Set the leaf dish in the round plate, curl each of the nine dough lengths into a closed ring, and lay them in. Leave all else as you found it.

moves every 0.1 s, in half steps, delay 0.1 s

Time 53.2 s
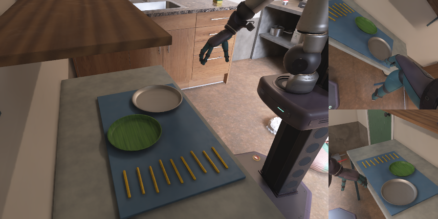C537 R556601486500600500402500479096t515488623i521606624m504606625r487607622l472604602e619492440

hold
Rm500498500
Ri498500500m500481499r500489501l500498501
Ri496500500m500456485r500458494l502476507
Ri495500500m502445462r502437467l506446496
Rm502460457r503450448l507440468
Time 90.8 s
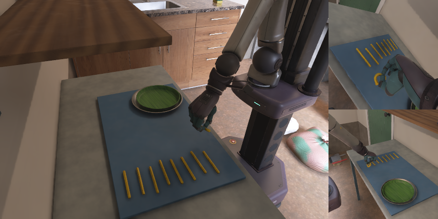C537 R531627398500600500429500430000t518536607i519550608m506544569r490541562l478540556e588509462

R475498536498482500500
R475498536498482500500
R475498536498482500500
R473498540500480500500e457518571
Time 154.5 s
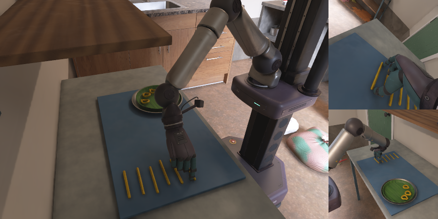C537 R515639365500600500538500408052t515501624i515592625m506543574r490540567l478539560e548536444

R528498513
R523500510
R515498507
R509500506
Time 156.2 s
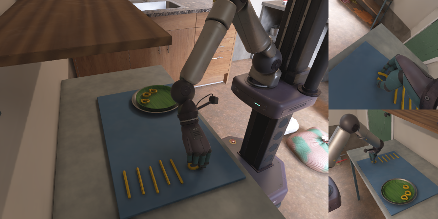C537 R526639370500600500538500407014t515525625i515564626m506543574r490540567l478539560e553530448

Rr500500498
R502498502t500501500m500500498
Rl501500499
hold
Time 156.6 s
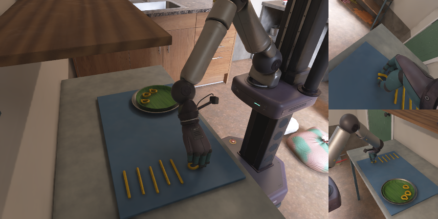C537 R527639370500600500538500407011t515526624i516560625m506543572r490540565l478539559e553529448

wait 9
Rt500501500i500498500r500500499
R502496502t500502500m500500499l500500499
R502498502
Rt500502500i500498500m500500499r500501499l500500499
Rm500500499
Rt500502500i500498500
Rr500500499
Rt500502500i500498500
Rt500502500
Ri500498500
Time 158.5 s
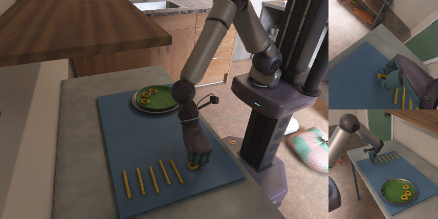C537 R527639370500600500538500407004t515530624i516556625m507543571r490541562l479539557e553529448

Rt500502500
Ri500498500
Rt500502500
R500498502
Ri500498500r500500501
hold
R502500502t500501500m500500501
Rr500500501l500500501
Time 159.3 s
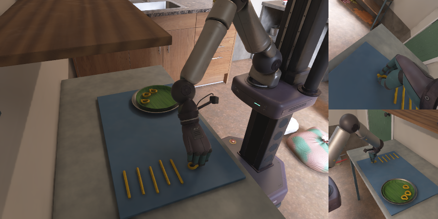C537 R527638370500600500538500407001t515533624i516554626m507543571r490541563l479539557e553529448

hold
Rt500501500m500500501
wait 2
R502492502t500499500i500502500r500500501
R502484502500506500500t500489501i499514502m500500501l501500501
R498482500500542500500t500478501i499528501m500500502r500500502
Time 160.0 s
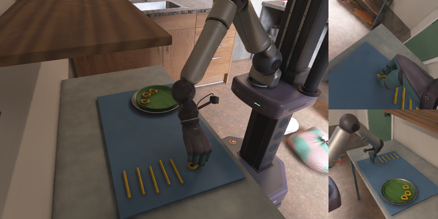C537 R527638370500600500537500407005t515530625i516558626m507543572r490541565l479539558e553529448

R494484499500582500500t500477500i499529499l500500501
R490490498500612500500l500500501
R488494500502624500500
R488498498500612500500
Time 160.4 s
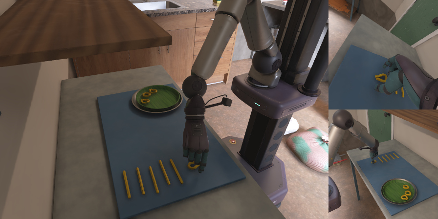C537 R526636369501600500494500400041t515509625i515585625m507543574r490541566l479539559e560524449

R490498498500594502500
R494500499500576502500
R496500499500566502500e603496415
R498500500500564502500e612508406
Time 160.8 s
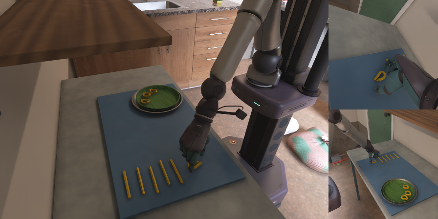C537 R524637369501600501439501421043t515507625i515586625m507543574r490541566l479539559e579519435

R498502502500564502500
R498506502500566502500e640544389
R500506500502564502500e640560391
R500504498502548502500
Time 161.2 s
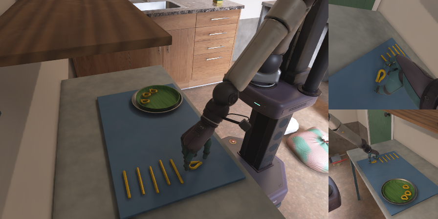C537 R524638369501600500417501444043t515507625i515586625m507543574r490541566l479539559e594522423

R500504500502528502500
hold
hold
hold
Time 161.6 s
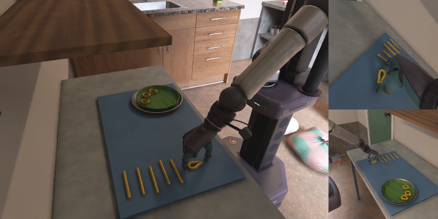C537 R524639369500600500409501459043t515507625i515586625m507543574r490541566l479539559e607529412

hold
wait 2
R501500504498502500500t500510500i500489500
R501500504498504500500t500511500i500487500
R501498506498506500500t500510500i500488500
